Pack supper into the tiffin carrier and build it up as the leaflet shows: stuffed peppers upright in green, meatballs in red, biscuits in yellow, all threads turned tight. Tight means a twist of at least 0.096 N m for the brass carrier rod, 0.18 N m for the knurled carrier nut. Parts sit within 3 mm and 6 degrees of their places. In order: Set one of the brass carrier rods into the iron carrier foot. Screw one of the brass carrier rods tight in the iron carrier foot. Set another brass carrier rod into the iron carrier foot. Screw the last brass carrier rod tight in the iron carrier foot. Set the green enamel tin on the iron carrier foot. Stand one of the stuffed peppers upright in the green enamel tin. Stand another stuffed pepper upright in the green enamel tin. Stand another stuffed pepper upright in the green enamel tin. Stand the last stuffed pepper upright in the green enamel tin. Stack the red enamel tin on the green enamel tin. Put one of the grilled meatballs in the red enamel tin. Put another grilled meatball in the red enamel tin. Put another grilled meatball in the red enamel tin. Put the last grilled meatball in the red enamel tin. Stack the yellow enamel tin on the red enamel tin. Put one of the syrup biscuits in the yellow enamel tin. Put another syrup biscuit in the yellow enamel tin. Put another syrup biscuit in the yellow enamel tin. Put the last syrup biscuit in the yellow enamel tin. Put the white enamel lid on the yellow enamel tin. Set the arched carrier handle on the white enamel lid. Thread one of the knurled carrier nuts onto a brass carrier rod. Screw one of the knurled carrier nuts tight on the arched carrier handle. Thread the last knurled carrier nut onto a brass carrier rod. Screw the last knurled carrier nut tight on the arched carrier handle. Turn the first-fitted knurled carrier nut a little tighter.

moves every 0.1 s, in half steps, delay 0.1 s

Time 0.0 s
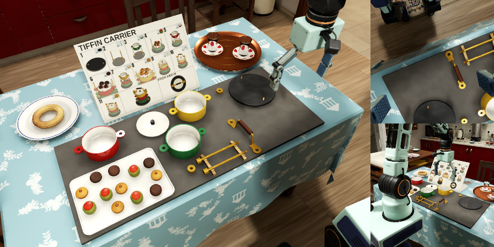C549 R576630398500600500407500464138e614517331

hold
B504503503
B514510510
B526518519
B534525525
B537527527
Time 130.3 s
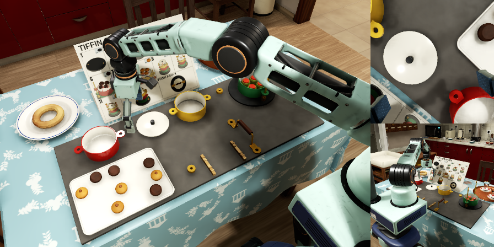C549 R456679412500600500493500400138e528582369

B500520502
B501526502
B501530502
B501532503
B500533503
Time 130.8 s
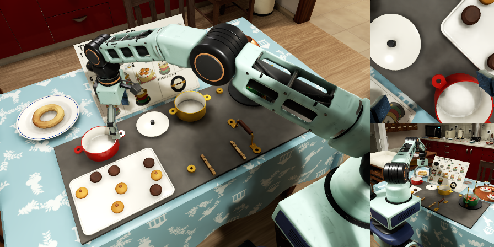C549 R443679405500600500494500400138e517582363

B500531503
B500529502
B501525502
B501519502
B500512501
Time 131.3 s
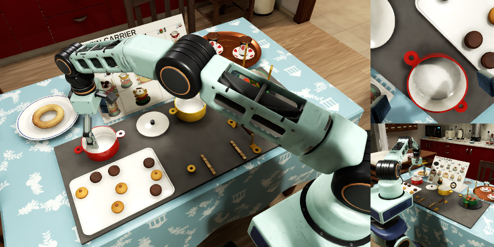C549 R429679397500600500495500400138e502582355

B500506500
hold
hold
hold
R500500500
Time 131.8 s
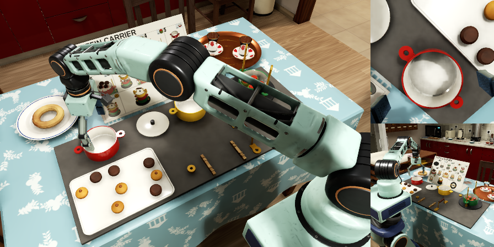C549 R426679395500600500495500400138e499582353

hold
hold
R498518500
R496536501500502500500
R494552501
R494554501500502500500
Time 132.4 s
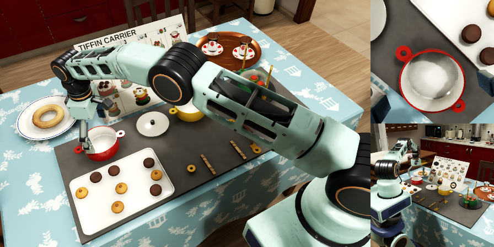C549 R426683395500600500495500400138e498585354

R498552500
R500540500
R500522502
hold
hold
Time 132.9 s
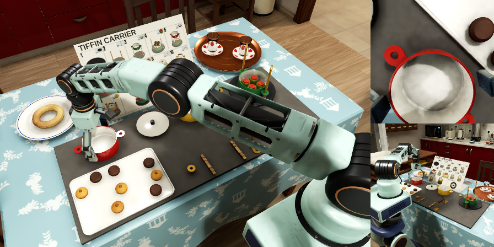C549 R425695396500600500494500400138e497595354

R500498498500500500469
hold
R500500500
hold
hold
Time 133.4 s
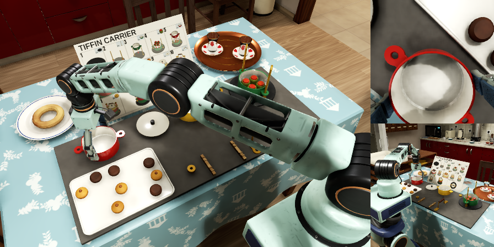C549 R425694396500600500494500400119e497594354

hold
hold
hold
R500480500
R502456500
R508426503500504500500
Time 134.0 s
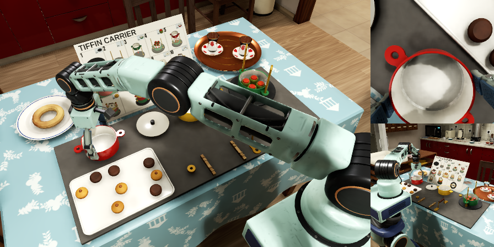C549 R425693396500600500494500400119e497593354

R521408510500508500500
R541408521500514500500
R561422533500522500500
R582442545498530500500
R597456551498536498500
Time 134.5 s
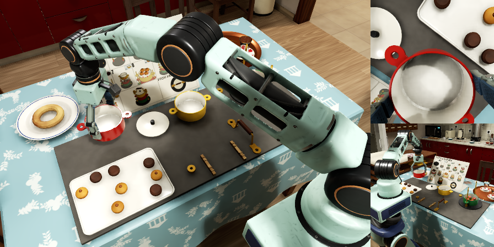C549 R436670401499600501480500402119e503571354

R604468555498538498500
R606474555500540498500
R608476555500540500500
R608474555500540500500
R608474557498540498500
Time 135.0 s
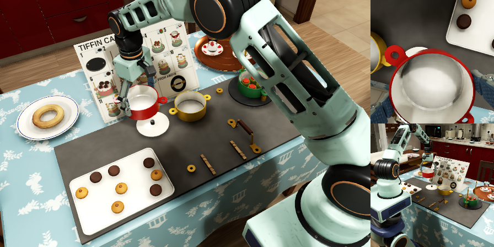C549 R465662415499600500445500416119e518552358

R606476557498538498500
R606476555500538498500e539474509
R608476555500540500500e537478508
R606474555500540500500
R604476555500538498500
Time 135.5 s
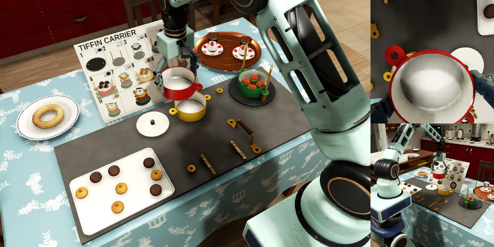C549 R495655430499600500418499443119e530544361

R606476555500538498500
R608476555500538500500
R608474557500540500500
R606474557500538498500
R599480552500536498500
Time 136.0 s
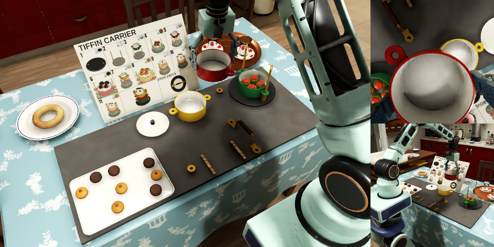C549 R525649445500600500403500477119e541541366

R591486548500534500500
R571506537500526500500
R547528524500518500500
R524542514502510498500
R511542506
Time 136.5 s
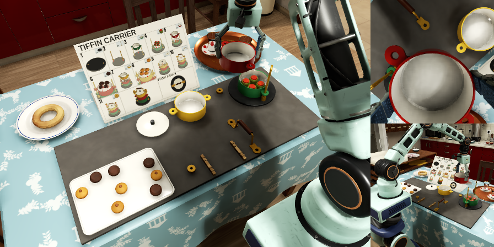C549 R544649455499600499400499501119e549545374

R502524500
hold
hold
hold
R500500500
R509500506
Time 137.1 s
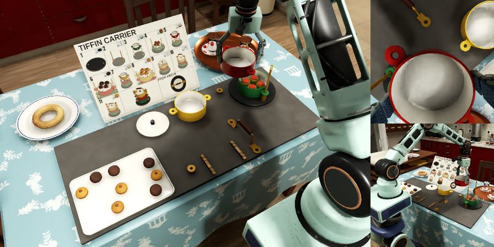C549 R545655455500600500400500503119e549547375

R526500515
R541500523
R549500531
R553500532
R555500532
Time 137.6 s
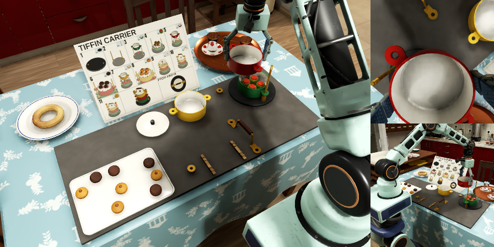C549 R552655459500600500400500502119e553550379

R550500529
R541500523
R526502517
R513506508
R504510503
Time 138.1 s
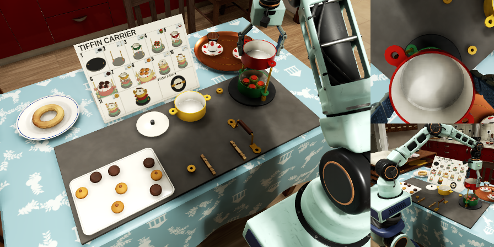C549 R565656467500600500400500503119e559555384

R500510500
R500510500
R500512500
R500512500
hold
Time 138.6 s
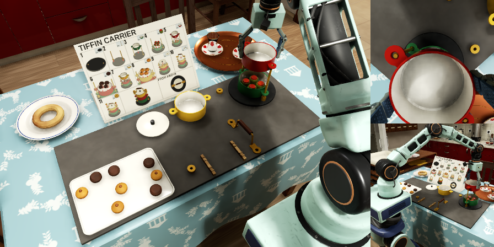C549 R566659467500600500400500503119e559556385

hold
hold
hold
R500520500
R500544500
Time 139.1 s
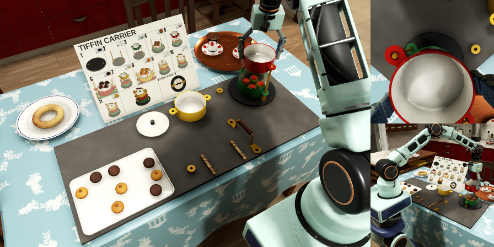C549 R566660467500600500400500503119e559557385

R500566500
R500570500e491536519
R500558500500498500500
R500538500
R500524500
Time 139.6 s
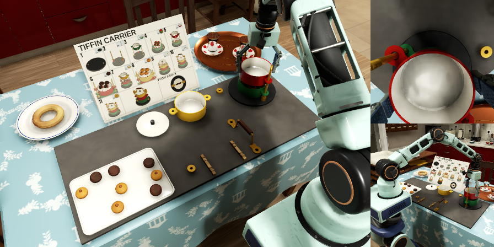C549 R566676467500600500400500502119e558564390

R500520500
R496512501
R494502501
R502502498
R509502497
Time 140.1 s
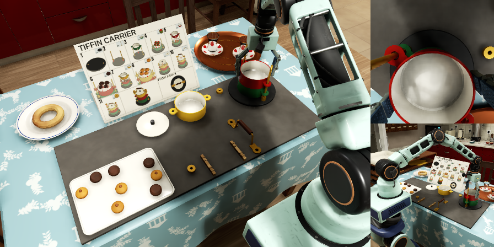C549 R565680467500600500400500502119e558567391

R506502499
R500502500
R497502495
R497502493
R500502500
R501502506
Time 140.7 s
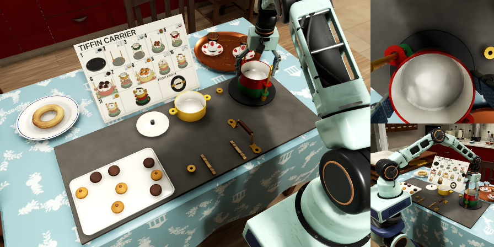C549 R566680467500600500400500502119e558566390

R501502504
R500502498500500500519
hold
hold
hold
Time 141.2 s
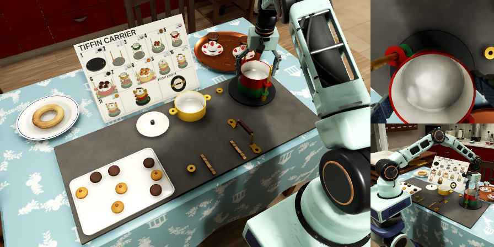C549 R566680467500600500400500502126e558567391

hold
hold
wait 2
R500478500
R498452500
R497422495
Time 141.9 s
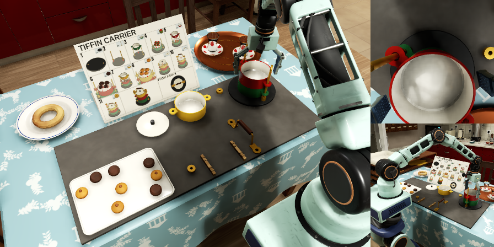C549 R566678467500600500400500502138e558566390

R494404489
R484398477
R470408462496500499460
R453424441494498499460
R442448423494496499460
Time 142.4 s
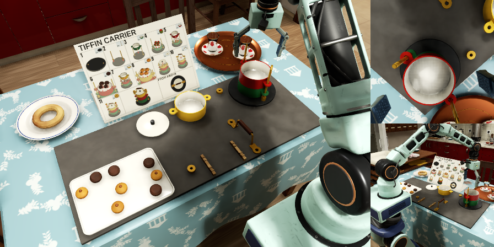C549 R562654462500600500400500502135e556550381

R433474409494496501460
R426496402492498501460
R422512401492498499460
R420520399492496499466
R423522397492496501500e468476452
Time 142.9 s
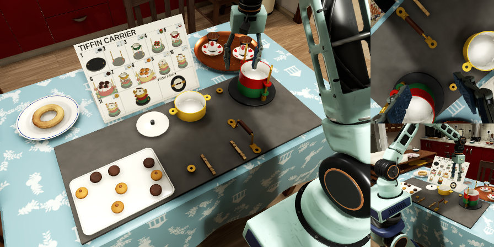C549 R542648438500600495400500499068e549536364

R424520399492496501500
R422520399492496499500
R422522399494496499500
R424522401494498501500
R422520399492498501500
